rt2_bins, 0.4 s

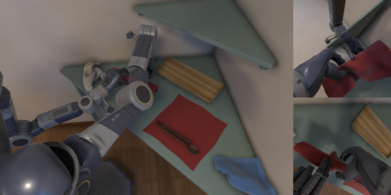R 555 35 122, -70 1 -71, 71 -1 -70, 45, tips 15 17 124, 24 77 125, 6 77 126, -10 40 66, -22 39 59. L 535 86 127, 87 -1 -50, -50 0 -87, 10, tips 15 -30 125, 24 -56 126, 7 -55 126, -10 -43 56, -22 -42 51. Base. Camera 158 -403 776, 42 42 -81, 66 -75 -5

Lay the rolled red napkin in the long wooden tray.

0 142 128 135 128 111 130 134 128 128 128 128 128 128 128 128 128 128 128 128 128 128 128 128 128 128 128 128 128 254 128 128 128 128 128 128 128 128 128 128 128 128 128 128 128 128 128 128
